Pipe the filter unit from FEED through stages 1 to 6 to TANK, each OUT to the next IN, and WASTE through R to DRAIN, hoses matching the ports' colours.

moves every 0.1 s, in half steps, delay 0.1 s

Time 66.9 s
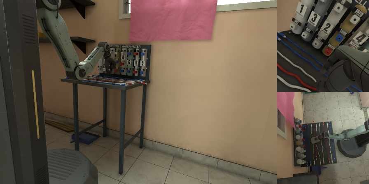C511 R441527590503599515534485593011t519535648i521577650m508553590r487548579e404523487

R601504451488506475500
R601504451488506475500
R602504453489504476500
R602504453487504477500
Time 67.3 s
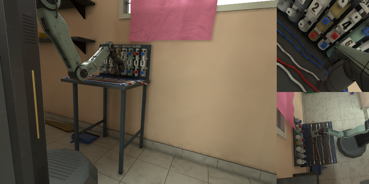C511 R464528578521598506535487593011t519535648i521577650m508553590r487548579e409523485

R602504453486506476500
R602502453484506477500
R602502453484504479500
R604504452484504479500
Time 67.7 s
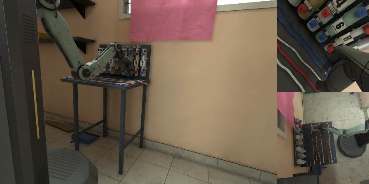C511 R487528567536593494537492593011t519535648i521577650m508553590r487548579e415522484

R604506452484506479500
R601504455482506480500
R593502458483506482500
R558502473489504488500
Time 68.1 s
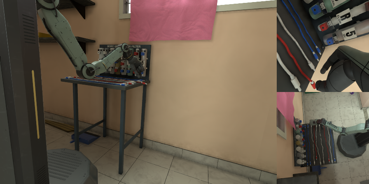C511 R510529556548586480540499592011t519535648i521577650m508553590r487548579e422519484

R520500491
hold
hold
hold
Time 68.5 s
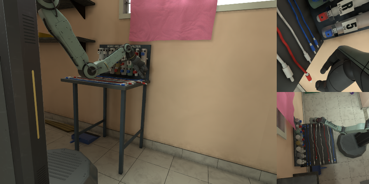C511 R513529555549584478540500591011t519535648i521577650m508553590r487548579e423518484

hold
R496524505501500502500
R494548506502500503500
R498550504
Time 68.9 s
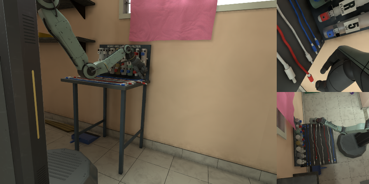C511 R512534555548585479541500591011t519535648i521577650m508553590r487548579e422519483

R503536501
R505528497
R504526495
R503516498
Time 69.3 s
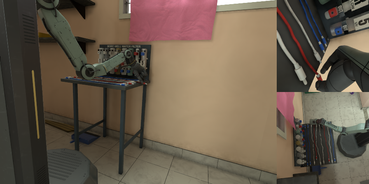C511 R513541555548585479541500591011t519535648i521577650m508553590r487548579e420521481

hold
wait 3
Rt500501500i500499500
Rt500505500i500496500
Ri500496500
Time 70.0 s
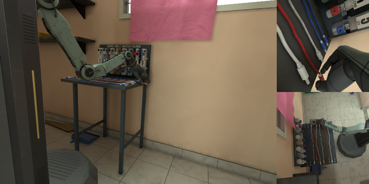C511 R513542555548585479540500591009t520536649i521576650m508552590r487548579e420521481

Rt500504500i500495500
Rt500504500i501495500
Rt500504500i501495500
Rt500504500i501495500
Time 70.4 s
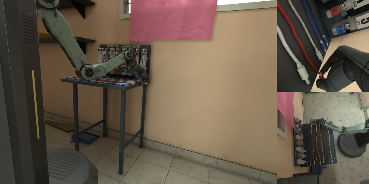C511 R513542555548585479540500591002t520541649i522571650m508552590r487548579e420521481

Rt500503499i500496499
Rt501510496i502489496m500500497r500500497
Rt502517494i503483493m500499496r500500496
Rt502518494i503483493
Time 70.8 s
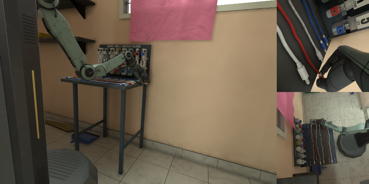C511 R513542555548585479540500591000t520542648i522569650m508552587r487549577e420521481

Rt502518494i503483493m500500496r500500497
Rm500500496r500500497
Rm500500496r500500497
Rm500500496r500501497
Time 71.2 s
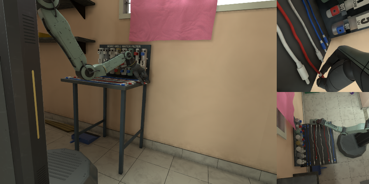C511 R513542555548585479541500591000t519543648i523569650m508552582r487549573e420521481

Rm500500496r500501497
hold
R498492501t503517494m500501497r500501497
R498478501
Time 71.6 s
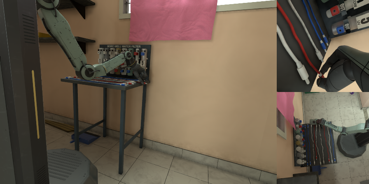C511 R513542555548585479541500591000t519543648i523569650m508552578r487550570e421521481

R489462504498496501500
R473448513498486504500m500501499r499502499
R448450525496472505500
R419464540494458506500
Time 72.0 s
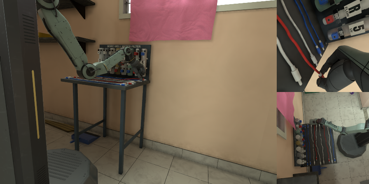C511 R507532558549586483530502595000t520543648i523569650m508554576r486552567e421519483

R402478547494448506500
R399484549496444505500
R399486549498444504500
R401486548498444501500
